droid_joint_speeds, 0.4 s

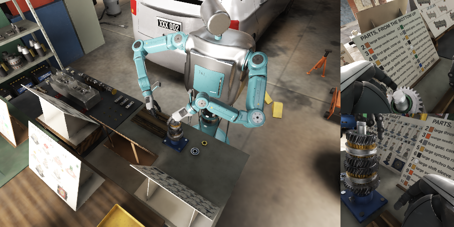R joints 47 71 -70 118 73 -28 32, 402 -200 132, -17 47 -86, 94 34 0, 28, tips 15 17 125, 15 76 126, 6 43 74. L joints 58 23 -60 111 45 -71 60, 453 -35 223, -16 -40 -90, -93 37 0, 54, tips 14 0 125, 14 -94 125, 6 -44 67. Torso joints 348. Base. Camera 1075 396 1105, -54 -40 -74, -56 83 -4

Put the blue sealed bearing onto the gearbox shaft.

[0.00, 0.00, 0.00, 0.00, 0.00, 0.00, 0.00, 0.71, 0.000, 0.000, 0.000, 0.000, 0.000, 0.000, 0.000, 0.000, 0.000, 0.01, 0.01, 0.01, 0.01, 0.02, -0.01, 0.00, 0.47, 0.001, -0.003, 0.000, 0.002, 0.008, 0.000, 0.000, 0.001, 0.013, 0.000, 0.000, 0.000, 0.000]
